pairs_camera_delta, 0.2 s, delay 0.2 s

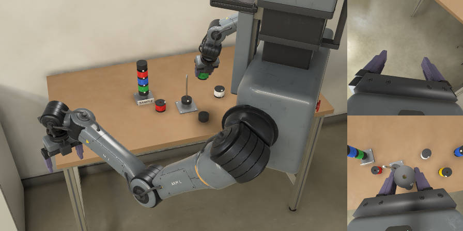R 130 -192 1971, -10 37 92, 98 -14 16, 49. L -352 147 1447, -4 70 71, 83 -37 41, 94. Base. Camera 2198, -1 -75 -66

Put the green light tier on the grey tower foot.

R: position x=-28 y=-19 z=-4 rotation rx=+0.5 ry=+12.8 rz=+11.0 grip=-10 | L: position x=+0 y=+0 z=+0 | base forward=+0 left=+0 turn_left=+0.0
